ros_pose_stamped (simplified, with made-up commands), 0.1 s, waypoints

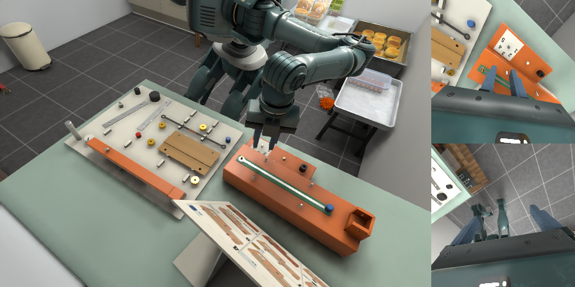R 357 -214 268, 0 0 -100, 0 -100 0, 110. L 320 536 111, -1 1 -100, -64 77 1, 29. Base. Camera 649 726 561, -41 -46 -79, -77 64 2
right_pose: {position: {x: 0.3571, y: -0.2141, z: 0.2679}, orientation: {x: 1.000, y: 0.000, z: 0.000, w: 0.000}}
right_gripper: {position: 0.1100}
left_pose: {position: {x: 0.3199, y: 0.5359, z: 0.1112}, orientation: {x: 0.339, y: -0.941, z: -0.006, w: 0.002}}
left_gripper: {position: 0.0289}
base: {forward: 0.0000, left: 0.0000, turn_left: 0.000}

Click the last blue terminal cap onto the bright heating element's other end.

right_pose: {position: {x: 0.3572, y: -0.2141, z: 0.2678}, orientation: {x: 1.000, y: 0.000, z: 0.000, w: 0.000}}
left_pose: {position: {x: 0.3236, y: 0.4625, z: 0.0910}, orientation: {x: 0.339, y: -0.941, z: 0.005, w: 0.001}}
base: {forward: -0.0002, left: 0.0000, turn_left: 0.000}
